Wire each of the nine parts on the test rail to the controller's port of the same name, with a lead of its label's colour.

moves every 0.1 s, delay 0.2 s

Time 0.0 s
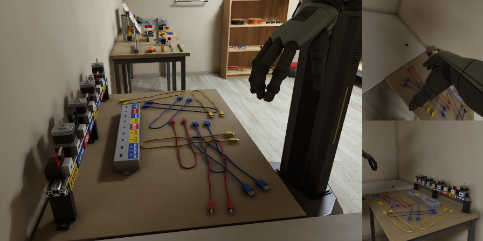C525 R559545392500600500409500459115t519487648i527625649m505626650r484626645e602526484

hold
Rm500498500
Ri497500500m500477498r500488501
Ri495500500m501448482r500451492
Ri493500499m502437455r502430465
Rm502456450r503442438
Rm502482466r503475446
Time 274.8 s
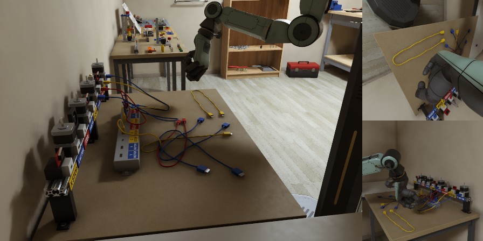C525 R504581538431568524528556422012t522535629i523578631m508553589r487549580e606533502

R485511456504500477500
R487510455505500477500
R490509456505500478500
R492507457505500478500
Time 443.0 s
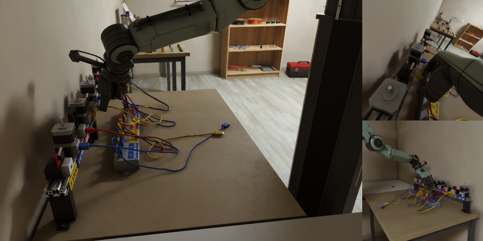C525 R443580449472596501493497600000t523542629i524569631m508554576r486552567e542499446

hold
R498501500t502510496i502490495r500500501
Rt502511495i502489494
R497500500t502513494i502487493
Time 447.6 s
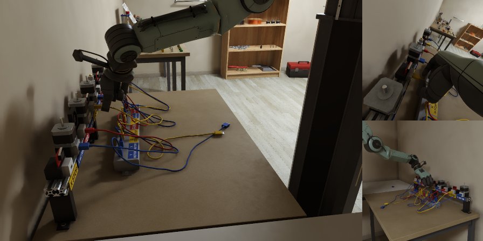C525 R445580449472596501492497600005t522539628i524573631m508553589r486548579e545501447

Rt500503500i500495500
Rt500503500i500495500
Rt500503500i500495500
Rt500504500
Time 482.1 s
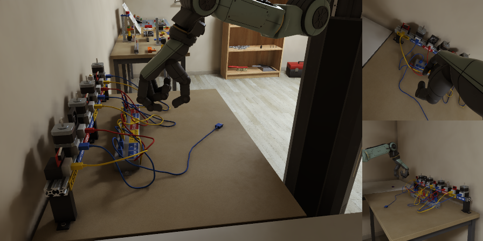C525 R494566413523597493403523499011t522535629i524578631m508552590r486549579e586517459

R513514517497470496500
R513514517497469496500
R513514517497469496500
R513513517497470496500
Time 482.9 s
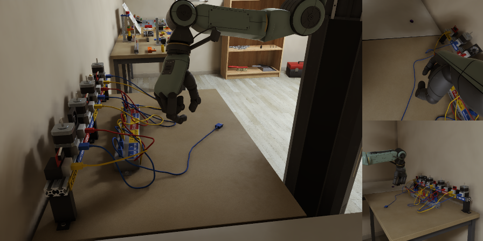C525 R507578429533594511446528420011t522535629i524578631m508552590r486549579e585518465

R513513516496469496500
R514513516496469495500
R514513516496469495500
R514513517496470496500
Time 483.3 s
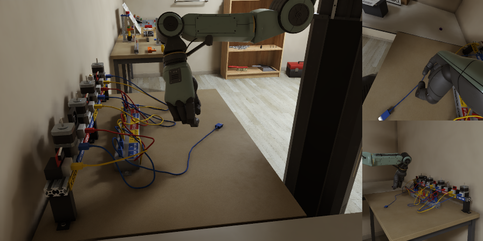C525 R513584436532593520491524403011t522535629i524578631m508552590r486549579e578516466

R514514517496470496500
R515514517495469496500
R515514517495469496500
R515514517496470496500
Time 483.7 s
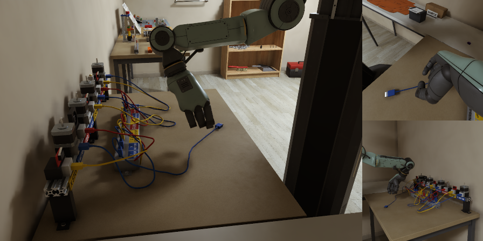C525 R519590444526593527537516409011t522535629i524578631m508552590r486549579e571514465

R514512516496471496500
R513511515495473496500
R510509512496478496500
R508506508497484496500
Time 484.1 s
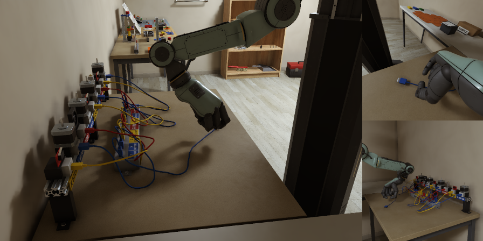C525 R525596452519593530574506433011t522535629i524578631m508552590r486549579e568512463

R504503505498490498500
R502502503499495499500
hold
hold
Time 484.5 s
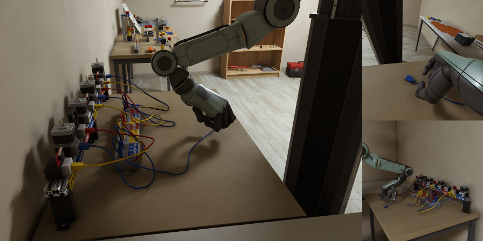C525 R528598455516594530587500451011t522535629i524578631m508552590r486549579e566512462

hold
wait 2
R503502507500503500500
R505505514500507500500
R506506516500509500500
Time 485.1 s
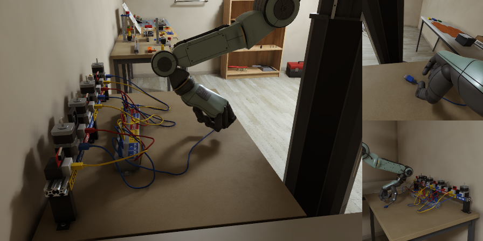C525 R528599455517594530587500451011t522535629i524578631m508552590r486549579e566512462

R506506515500508500500
R505510510501505500500
R503513505t500502500i500498500
R501509502t500505500i500495500
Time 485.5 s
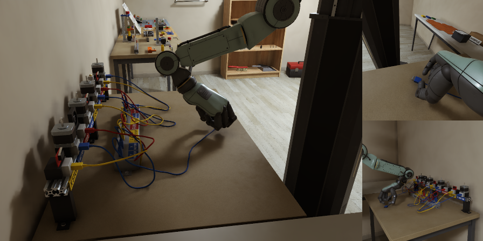C525 R531602462520594527581500441011t522535629i524578631m508552590r486549579e568513466

R501505500i500495500
R500502500i501495500
Rt499496500i500498500
Rt500504497i501492496m500500498r500500499
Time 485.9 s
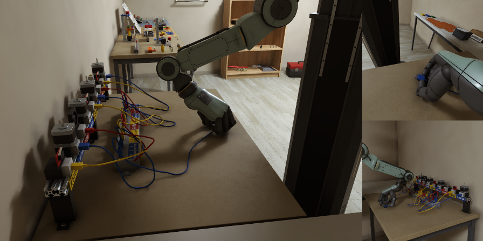C525 R531605463521594528580500440005t523539629i524574631m508552590r486549579e567512466

Rt502514492i503485491m500499496r500500496
Rt503522489i504481488
Rt503520490m500500496r500500497
Rt503522489i504479487m500500496r500500497
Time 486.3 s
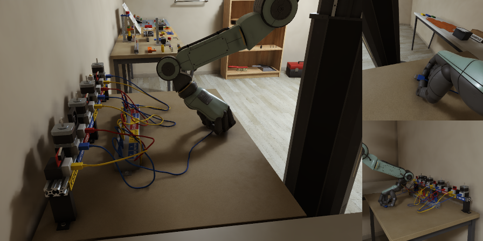C525 R531605463521594528580500440003t523539627i525571630m508552587r486549576e567512466

Rm500500496r500500497
Rm500500496r500501497
Rm500500496r500501497
hold
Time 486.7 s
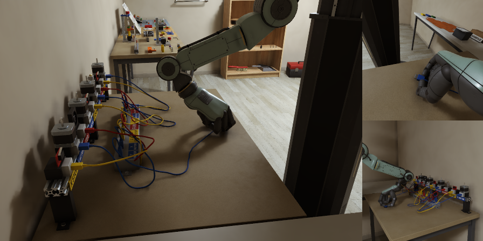C525 R531605463521594528580500440003t523539628i524571631m508552582r486549573e567512466

Rm500501497r500501497
Rt502518491i504483490
Rt500507497i501493497m500500501r500499500
Rt500499500i500500501r500499502
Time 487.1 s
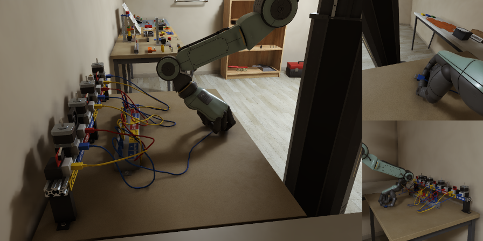C525 R531605463521594528580500440003t523539628i524571631m508552578r486551569e567512466

Ri500501500
Rt500499500
Rt500499500i500501499
hold
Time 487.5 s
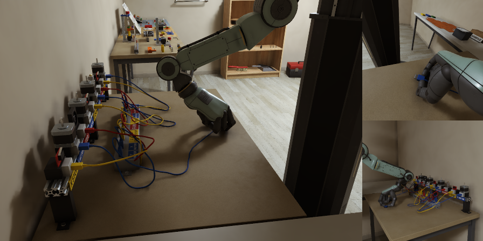C525 R531605463521594528580500440005t522538628i524572631m508552579r486550570e567512466

Ri500501500
R500500499t500502500i500499500m500501510r500499509
R500501499t500505500i501495500
hold
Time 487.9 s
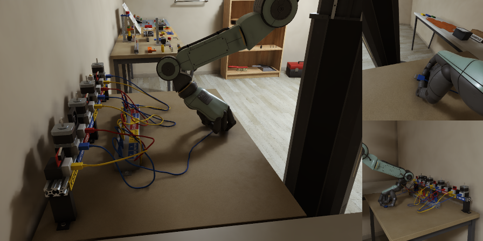C525 R531605463521594528580500440006t522537628i524574631m508552580r486550571e567512466

Rt500503499i500497498
Rt501511494i502489493m500500498r500500498
Rt502519490i504482489m500500496r500500496
Rt502522488i504480487
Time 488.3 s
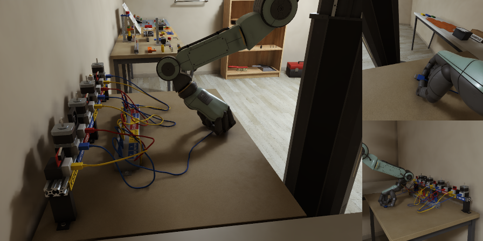C525 R531605463521594528580500440004t523539629i524572631m508553589r486549579e567512466

Ri505479487m500500496r500500497
Rt503522488m500500496r500500497
Rm500500496r500500497
Rm500500496r500501497
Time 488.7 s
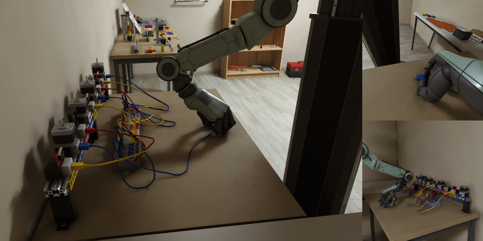C525 R531605463521594528580500440003t522540628i524572631m508553584r486549575e567512466

Rm500500496r500501497
hold
Rm500501497r500501497
hold
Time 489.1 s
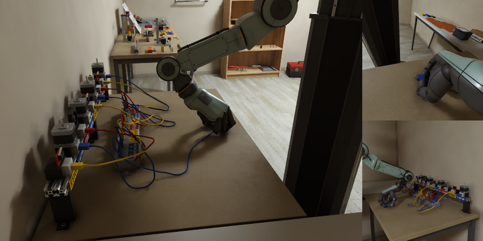C525 R531605463521594528580500440003t522540628i524572631m508553579r486550571e567512466

hold
R499496500501502501500m500500499r500501499
R498491499502504502500
R497487498505507503500
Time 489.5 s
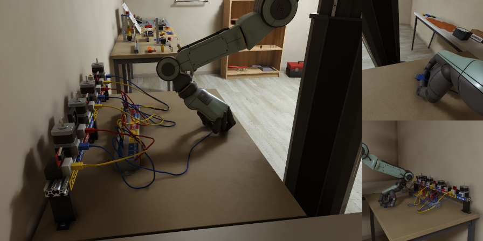C525 R531605463520594528580500440004t522540628i524572631m508554576r486551568e567512466

R497483497509511504500
R495480496513517506500
R493480496516522507500
R493481496518524508500
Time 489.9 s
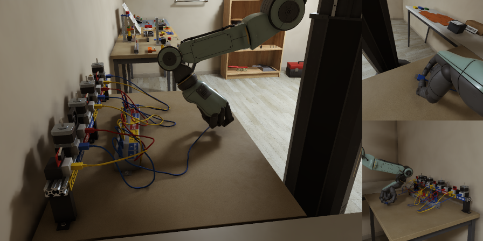C525 R529598462519592535571512430004t522540628i524572631m508554576r486552568e572514467

R493481496518524508500
R494481496518524507500
R493482496518524507500
R494483496518524508500
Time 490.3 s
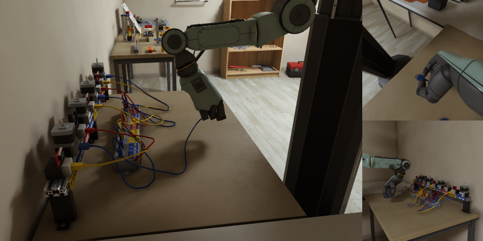C525 R526589461524583551539539417004t522540628i524572631m508554576r486551568e579516466

R494483496518525508500
R492484496514526508500
R490485496510526509500
R489487496507527511500
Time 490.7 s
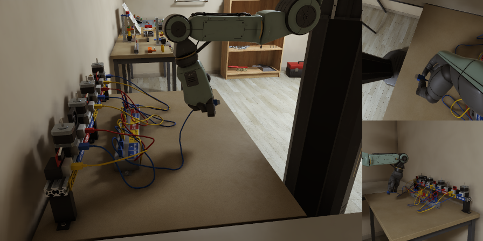C525 R524581459536571560501564423004t522540628i524572631m508554576r486552568e582517465

R488489495504528512500
R488489495502529512500
R488489495502529512500
R489489495502528512500
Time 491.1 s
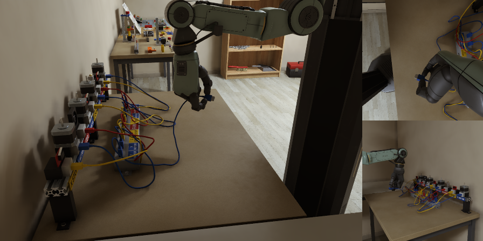C525 R519575457548574548460567437004t522540628i524572631m508554576r486552568e584517465

R489489495502528513500
R489489495502529513500
R489489494501529512500
R489489494501528512500
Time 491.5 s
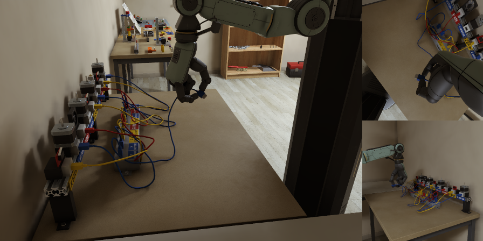C525 R514571454550582528425557465004t522540628i524572631m508554576r486552568e589518466

R489489495501528513500
R490490494501529513500
R490490494501529512500
R490490494501528512500
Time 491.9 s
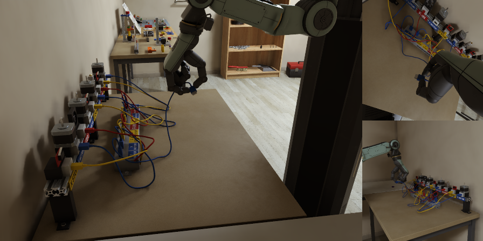C525 R509566450541591508409541503004t522540628i524572631m508554576r486552568e595519467

R490490493501528512500
R490489493501529512500
R490489493500529513500
R490490493500529513500
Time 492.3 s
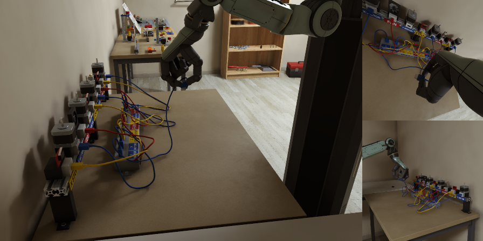C525 R504562447524597495413524544004t522540628i524572631m508554576r486552568e598519467

R491490493501529513500
R490490493501528513500
R490491492500528513500
R490491492500528513500
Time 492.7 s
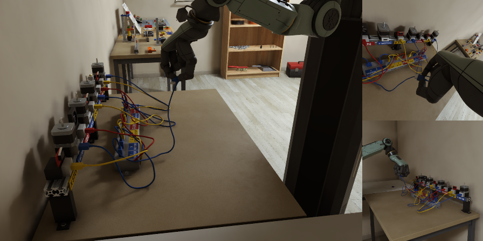C525 R499557444500600490437508578004t522540628i524572631m508554576r486552568e597519465

R490491492500528513500
R491492493500525512500
R493493494500520511500
R495495495499515508500
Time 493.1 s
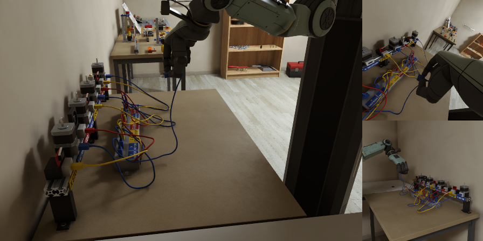C525 R493553440477597495474499597004t522540628i524572631m508554576r486552568e591518460

R497496497499510505500
R499498499500505502500
hold
hold
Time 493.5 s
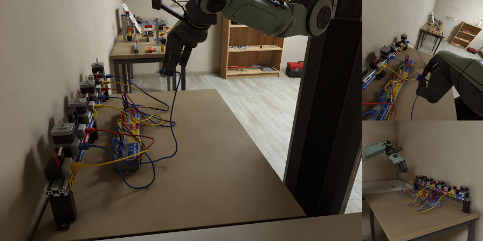C525 R491551439465594500495498600004t522540628i524572631m508554576r486552568e586517456

R500502500
R500508500e500508500
R500516500e500517500
R500522500e501522500
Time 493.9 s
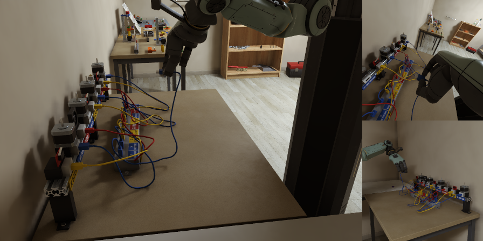C525 R491552439465594500495498600004t522540628i524572631m508554576r486552568e586517455

R499524500e501522500
R500523500e501521500
R500518500e500520500
R500510500e500515500
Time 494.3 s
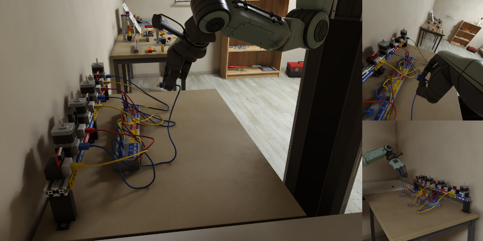C525 R491562439466594500495498600004t522540628i524572631m508554576r486552568e586525456

R500502500
hold
hold
hold
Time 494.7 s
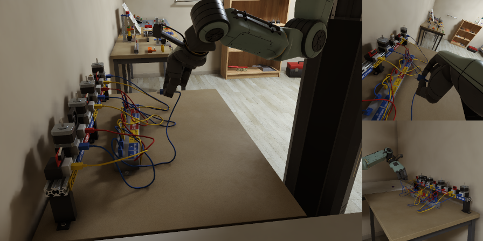C525 R491565439466594500495498600004t522540628i524572631m508554576r486552568e586531455

R499501500
R493501498
R484502496500499500500
R473503494499497500500
R463505492499496500500
